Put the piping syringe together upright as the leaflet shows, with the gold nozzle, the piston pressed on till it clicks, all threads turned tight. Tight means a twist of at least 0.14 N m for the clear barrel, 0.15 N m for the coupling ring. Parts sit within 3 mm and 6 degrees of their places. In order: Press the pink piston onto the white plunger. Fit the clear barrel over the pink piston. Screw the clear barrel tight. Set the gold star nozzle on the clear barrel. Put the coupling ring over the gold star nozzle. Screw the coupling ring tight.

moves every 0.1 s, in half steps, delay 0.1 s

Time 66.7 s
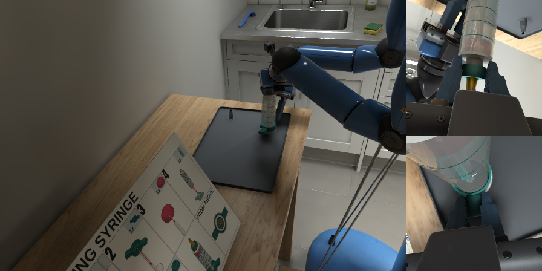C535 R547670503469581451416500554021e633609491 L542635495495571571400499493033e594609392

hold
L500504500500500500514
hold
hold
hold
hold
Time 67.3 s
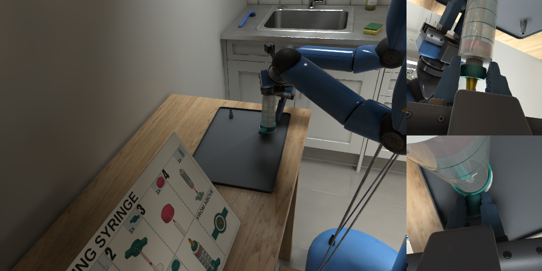C535 R547670503469581451416500554021e633609491 L542635495494570571400499493044e594609392

hold
L500498500492500498500
L501500502480500497500
L499500504466500497500
L499500504455500497500
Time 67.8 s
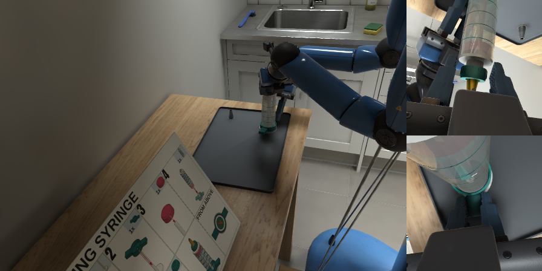C535 R547670503469581451416500554021e633609491 L543636495496577563400500493047e592609395

L500500502452500496500
L500500502450500495500
L500498500450500495500
L500496500449500497500
L500494500455502497500
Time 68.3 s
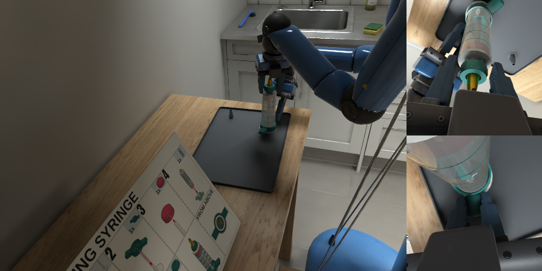C535 R547670503469581451416500554021e633609491 L542636496499598522400500494047e582605415

L500494500466500497500
L500496498478500498500
hold
hold
hold
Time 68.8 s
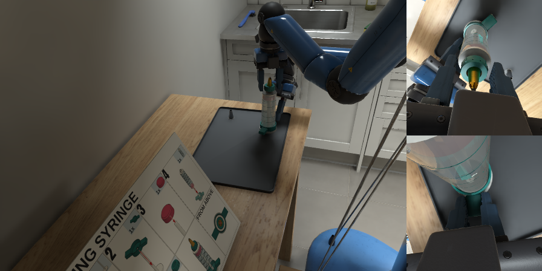C535 R547670503469581451416500554021e633609491 L543635496500600499400500494047e577599428

hold
L500500502500500500480
hold
hold
hold
hold
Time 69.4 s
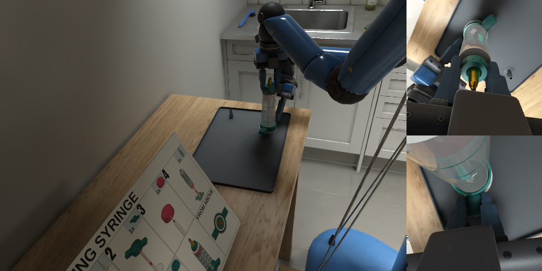C535 R547670503469581451416500554021e633609491 L542635496500600499400500494034e577599428

hold
L500502500500524500500
L500504500500568500500
L500504500500598498500
L500504500500608498500
